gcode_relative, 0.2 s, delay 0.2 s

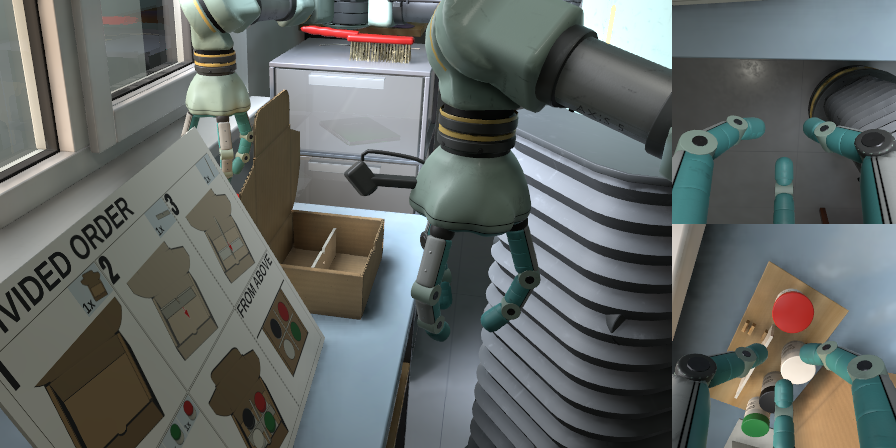R 570 -334 845, -1 0 -100, -84 55 1, 34, tips 0 -25 146, 21 12 146, -22 13 147. L 481 218 890, 0 0 -100, -3 -100 0, 40, tips 0 28 147, 24 -14 147, -24 -14 147. Base. Camera 768 657 1199, -33 -85 -41, -93 36 2

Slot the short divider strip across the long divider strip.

T1 G91 G1 X1.2 Y0.7 Z-0.9 A0.0 B0.0 C0.0 S34.2
T2 G91 G1 X0.0 Y0.0 Z0.0 A0.0 B0.0 C0.0 S39.9
